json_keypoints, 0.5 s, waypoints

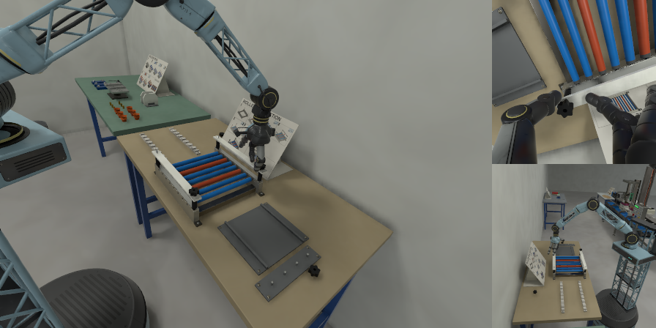R 671 -479 1001, 0 0 -100, 72 69 0, 43, tips 0 -35 176, 30 124 157, 0 32 178, -30 123 159. Base. Camera -107 -816 1519, 76 37 -53, 49 -87 10
{"arm": {"points": [671.6, -479.1, 1121.0, 648.7, -501.0, 1001.0, 694.2, -457.4, 1000.9], "thumb": [0.0, -34.7, 175.9], "index": [30.3, 124.3, 157.2], "middle": [0.0, 31.6, 177.7], "ring": [-30.3, 122.7, 158.8]}, "base": [0.0, 0.0, 0.000]}

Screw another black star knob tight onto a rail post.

{"arm": {"points": [679.8, -509.0, 1119.9, 675.8, -540.2, 999.9, 682.8, -477.9, 999.9], "thumb": [0.0, -34.7, 176.1], "index": [30.3, 123.7, 157.8], "ring": [-30.3, 125.9, 155.7]}}
